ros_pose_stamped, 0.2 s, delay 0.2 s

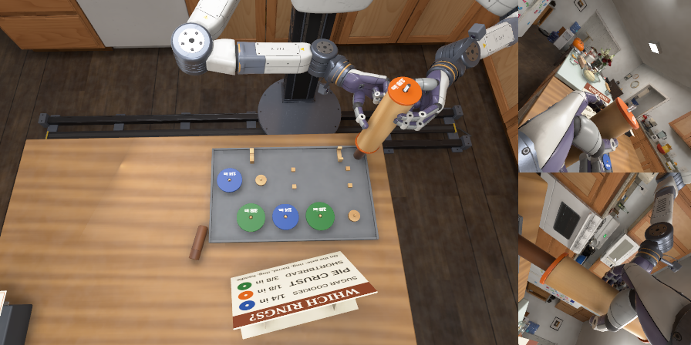R 545 59 209, 99 13 0, -13 99 1, 67, tips 15 6 124, 24 88 125, 6 88 126, -10 42 57, -22 41 51. L 549 63 287, 16 -99 0, -99 -16 0, 52, tips 15 -14 124, 24 -81 125, 6 -81 125, -10 -41 57, -21 -40 52. Base. Camera 920 -243 880, -35 1 -94, 3 100 0
right_pose: {position: {x: 0.5453, y: 0.0593, z: 0.2087}, orientation: {x: -0.044, y: 0.707, z: 0.049, w: 0.704}}
right_gripper: {position: 0.0671}
right_thumb: {thumb_x: 0.0148, thumb_y: 0.0057, thumb_z: 0.1242}
right_index: {index_x: 0.0236, index_y: 0.0881, index_z: 0.1254}
right_middle: {middle_x: 0.0063, middle_y: 0.0877, middle_z: 0.1257}
right_ring: {ring_x: -0.0103, ring_y: 0.0418, ring_z: 0.0570}
right_little: {little_x: -0.0220, little_y: 0.0414, little_z: 0.0515}
left_pose: {position: {x: 0.5487, y: 0.0633, z: 0.2872}, orientation: {x: 0.540, y: -0.457, z: 0.538, w: 0.458}}
left_gripper: {position: 0.0524}
left_thumb: {thumb_x: 0.0153, thumb_y: -0.0139, thumb_z: 0.1244}
left_index: {index_x: 0.0240, index_y: -0.0813, index_z: 0.1251}
left_middle: {middle_x: 0.0062, middle_y: -0.0815, middle_z: 0.1251}
left_ring: {ring_x: -0.0096, ring_y: -0.0415, ring_z: 0.0566}
left_little: {little_x: -0.0215, little_y: -0.0402, little_z: 0.0519}
base: {forward: 0.0000, left: 0.0000, turn_left: 0.000}

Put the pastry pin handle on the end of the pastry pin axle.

right_pose: {position: {x: 0.5369, y: 0.0581, z: 0.2090}, orientation: {x: -0.044, y: 0.707, z: 0.050, w: 0.704}}
right_gripper: {position: 0.0762}
right_thumb: {thumb_x: 0.0148, thumb_y: 0.0016, thumb_z: 0.1242}
right_index: {index_x: 0.0236, index_y: 0.0922, index_z: 0.1254}
right_middle: {middle_x: 0.0063, middle_y: 0.0918, middle_z: 0.1256}
right_ring: {ring_x: -0.0103, ring_y: 0.0407, ring_z: 0.0638}
right_little: {little_x: -0.0210, little_y: 0.0399, little_z: 0.0571}
left_pose: {position: {x: 0.5487, y: 0.0634, z: 0.2870}, orientation: {x: 0.540, y: -0.457, z: 0.538, w: 0.458}}
left_gripper: {position: 0.0379}
left_thumb: {thumb_x: 0.0190, thumb_y: -0.0540, thumb_z: 0.1123}
left_index: {index_x: 0.0224, index_y: -0.0609, index_z: 0.1214}
left_middle: {middle_x: 0.0055, middle_y: -0.0600, middle_z: 0.1192}
left_ring: {ring_x: -0.0106, ring_y: -0.0425, ring_z: 0.0557}
left_little: {little_x: -0.0215, little_y: -0.0411, little_z: 0.0509}
base: {forward: 0.0000, left: 0.0002, turn_left: 0.000}
